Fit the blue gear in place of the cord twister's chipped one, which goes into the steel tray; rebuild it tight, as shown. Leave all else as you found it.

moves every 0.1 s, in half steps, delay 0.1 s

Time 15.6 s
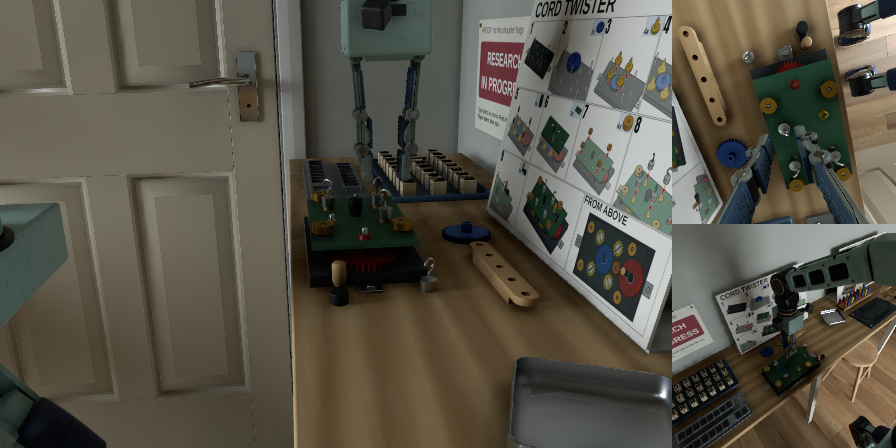C518 R511539427500600500400500493030e432435407

R500544500
R500536500
R500526498
R500516500
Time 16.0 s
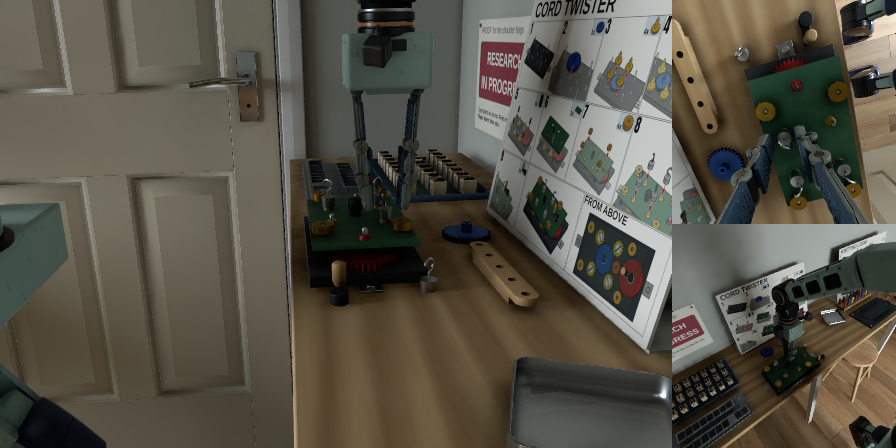C518 R511548427500600500400500493030e436437408

R500506500498500500470
hold
R500500500500500500500
R500500500
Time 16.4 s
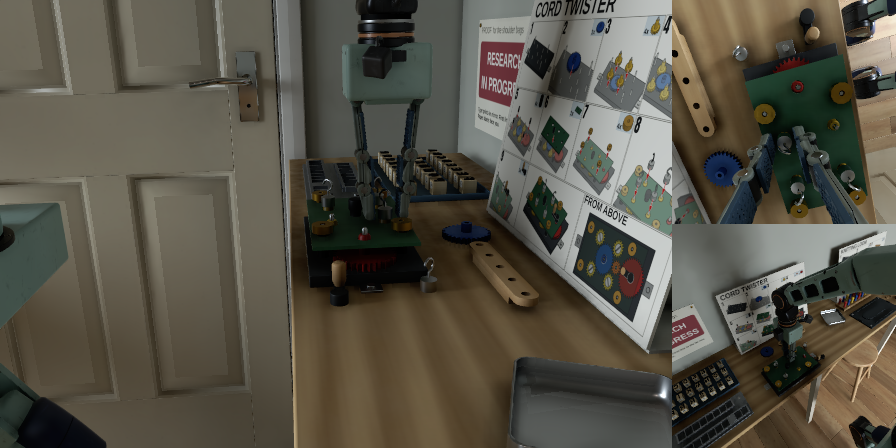C518 R511550427500600500400500493022e436437409

hold
hold
R500498500
R500482500
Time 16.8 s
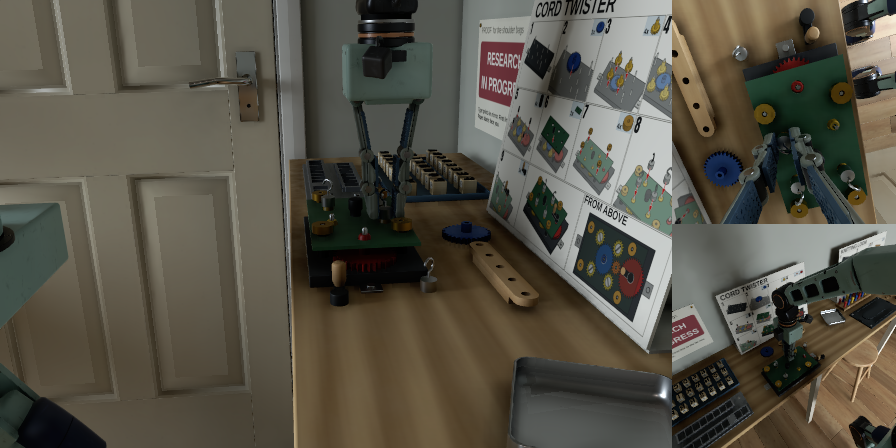C518 R511550427500600500400500493017e436437409

R500464500500498500500
R502458500500482500500
R508460501500462500500
R522472502500438500500
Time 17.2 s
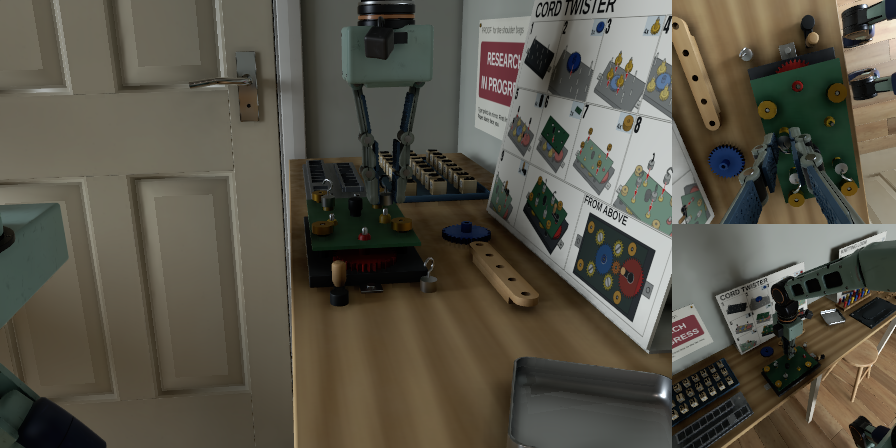C518 R511544427500600500401500487017e434436408

R537488504500420500500
R543504504500412500500
R543514504502404500500e544526479
R534524503502406500500
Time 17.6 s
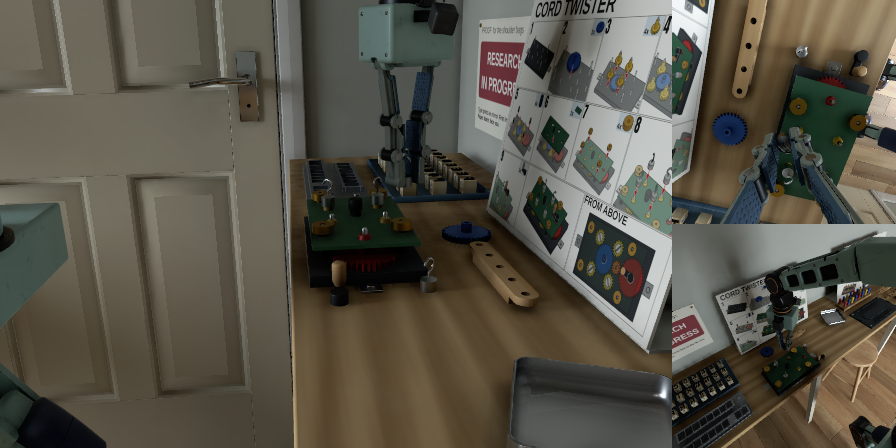C518 R518540428500600500423500436017e439438406

R526530501502406498500
R516540502502408498500
R510548501500418498500
R504558500500448498500
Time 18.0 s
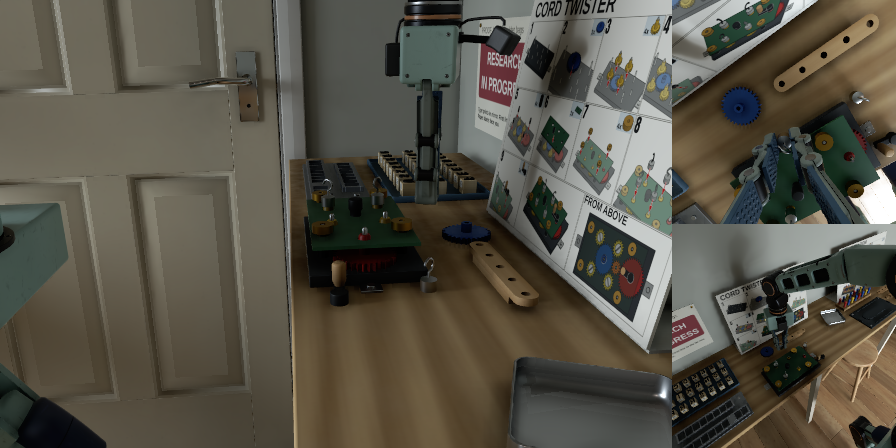C518 R524547428500600500484500401017e447444402

R500560500
R500548500500498500500
R500534500
R500518500
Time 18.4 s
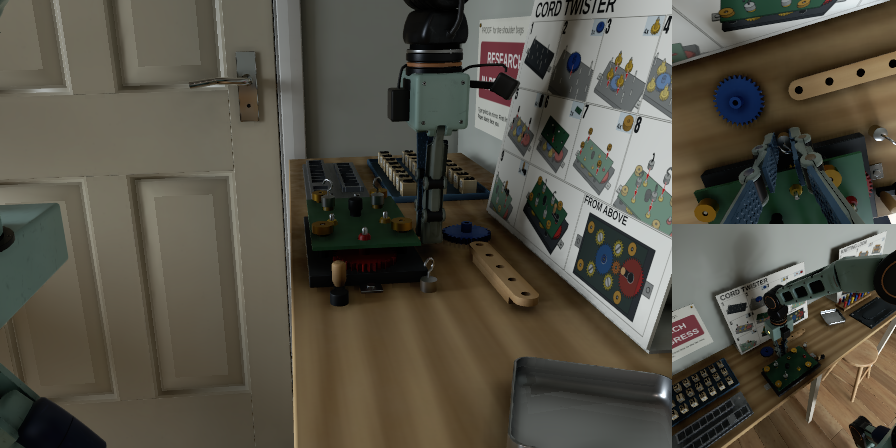C518 R525559428500600500507500400017e452448401

hold
hold
R500500500
hold
hold
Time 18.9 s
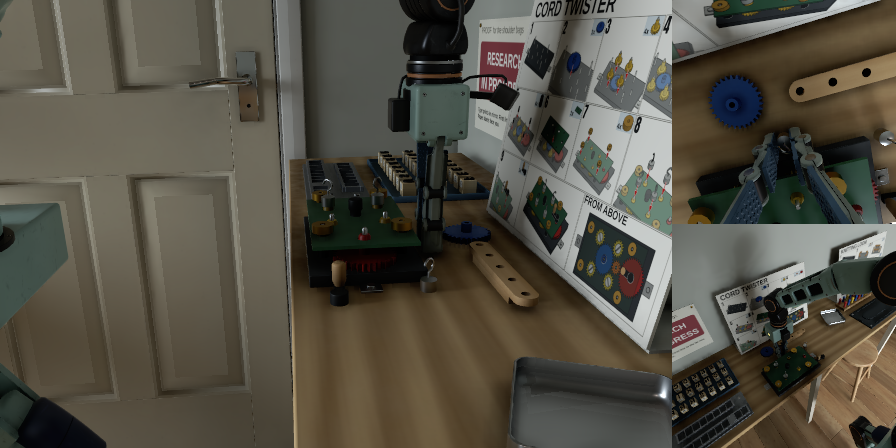C518 R525561428500600500507500400017e453448401

hold
R500500500500500500513
hold
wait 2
R500492500
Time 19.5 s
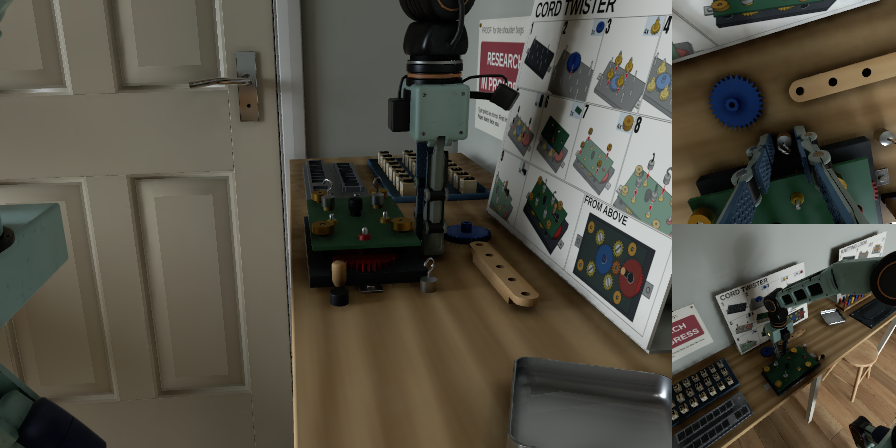C518 R525561428500600500507500400030e453448401

R500470500
R500450500500508500500
R500436502500526500500
R496432504500550500500
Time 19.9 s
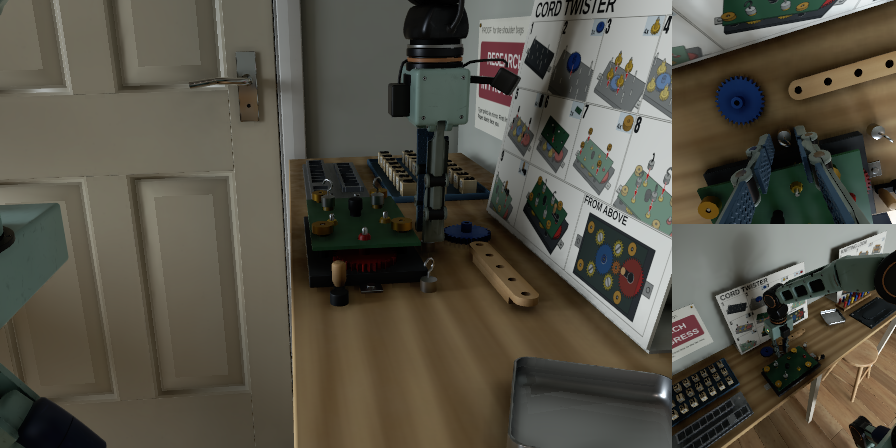C518 R525555428500600500504500400030e451446401

R491438511500576500500
R482448518500594502500
R475462527500598502500
R467472535500600500500
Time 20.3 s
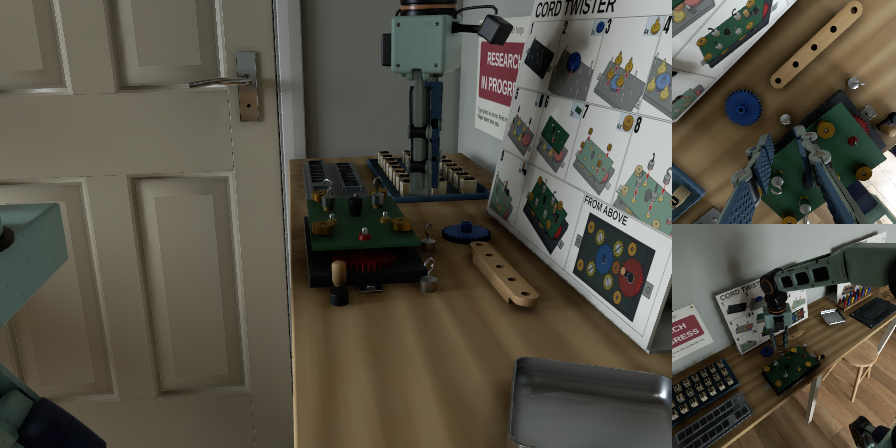C518 R523542430500600500453500412030e444442405

R458484542498598502500
R454492545498594502500
R458498540500580502500
R469500531500560500500
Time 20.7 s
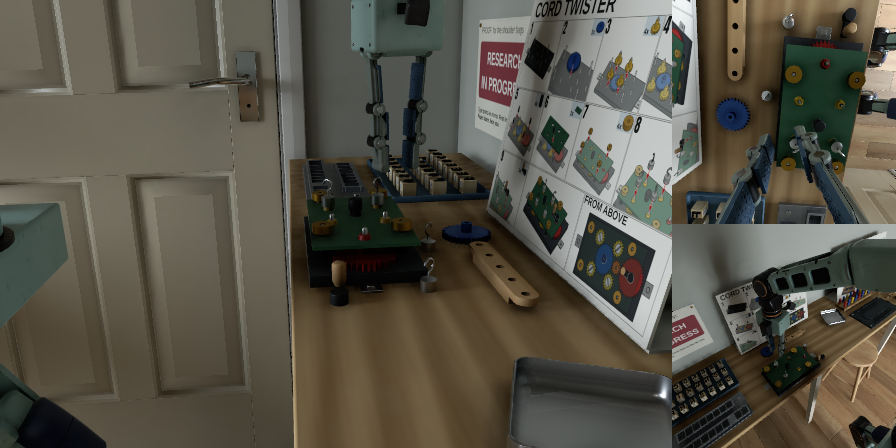C518 R514537439500600500406500466030e436438411

R486500518500530500500
hold
hold
R500500500500500500500
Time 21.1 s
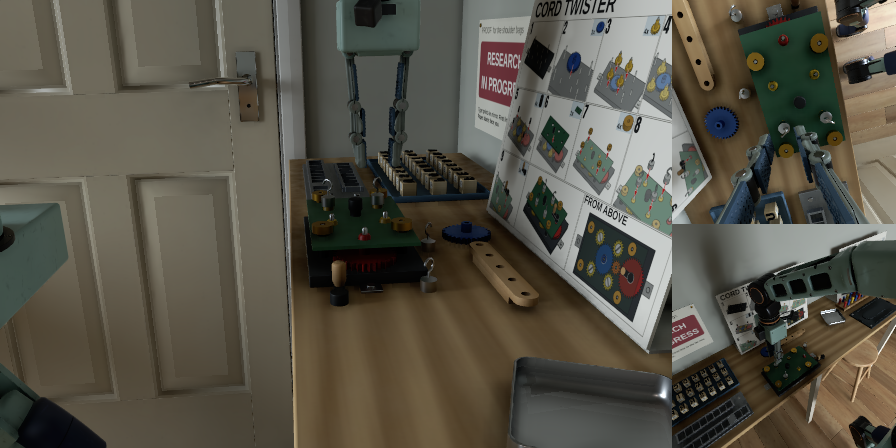C518 R510537443500600500400500493030e433436413

hold
hold
R500516498
R500534500
